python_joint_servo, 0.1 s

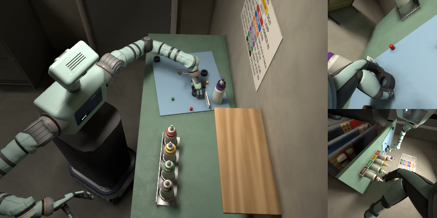R joints -30 78 53 122 146 -59 -95, 406 -376 247, 84 9 -53, -10 99 0, 81, tips 13 -10 103, 18 89 104, 3 90 105. L joints 1 75 7 89 114 -67 -19, 446 512 22, 0 0 -100, -88 48 0, 38, tips 13 -14 104, 20 -64 105, 5 -64 105. Torso joints 204. Base. Camera 792 -420 1306, -29 47 -83, 85 53 0
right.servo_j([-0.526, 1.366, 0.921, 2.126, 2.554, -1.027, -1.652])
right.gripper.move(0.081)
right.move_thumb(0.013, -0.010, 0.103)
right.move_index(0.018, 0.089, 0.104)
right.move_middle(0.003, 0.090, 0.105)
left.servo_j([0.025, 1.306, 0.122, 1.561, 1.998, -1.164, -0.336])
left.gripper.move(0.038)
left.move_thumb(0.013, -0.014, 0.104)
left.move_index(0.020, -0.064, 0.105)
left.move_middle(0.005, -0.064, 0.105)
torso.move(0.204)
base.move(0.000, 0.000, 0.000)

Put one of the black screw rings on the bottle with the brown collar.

left.gripper.move(0.022)
left.move_thumb(0.015, -0.034, 0.100)
left.move_index(0.019, -0.054, 0.104)
left.move_middle(0.005, -0.054, 0.102)
